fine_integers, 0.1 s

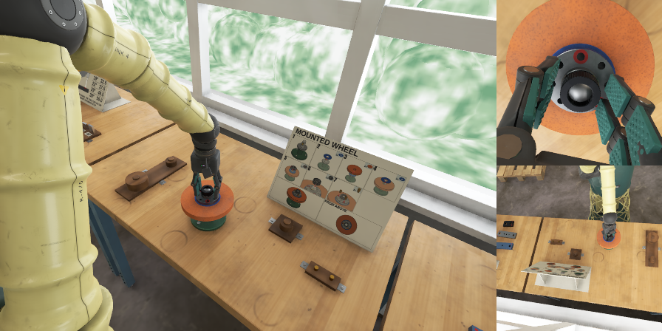R 635 -150 144, 0 0 -100, -23 97 0, 52. Base. Camera 50 -470 760, 75 24 -61, 34 -94 5
63487,-15004,14353,3560,-31192,51,5196,0,0,0

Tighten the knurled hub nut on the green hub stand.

63515,-15098,14342,10036,-29757,52,5197,0,0,-2
